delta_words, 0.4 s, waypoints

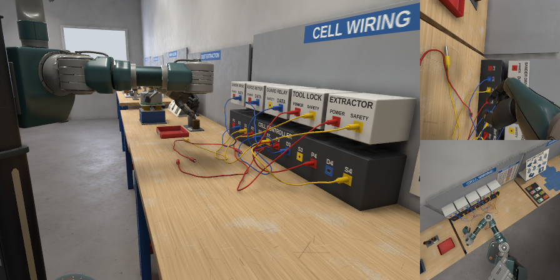R -64 192 1153, 61 70 -37, 52 -1 85, 10, tips 15 29 124, 15 65 125, 6 43 74, -10 40 66, -21 39 60. Base. Camera 339, 0 25 97, 100 -1 0

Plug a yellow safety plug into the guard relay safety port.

R right 32 down 96 away 6 cw 3 close 2t499501500i500499500m500500500r500500499l499500500 B500500500
